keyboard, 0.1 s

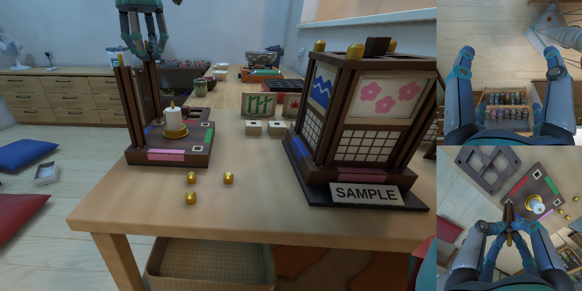R -148 39 454, 1 100 -1, -7 -1 -100, 11, tips 0 -12 122, 12 0 122, 0 12 122, -12 0 121. L -458 -104 -143, 0 100 0, 76 0 65, 126, tips 0 73 123, 73 0 123, 0 -73 123, -73 0 123. Base. Head -41 30. Camera 228, 0 50 87, 100 0 0

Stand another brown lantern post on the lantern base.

R> f2 x11
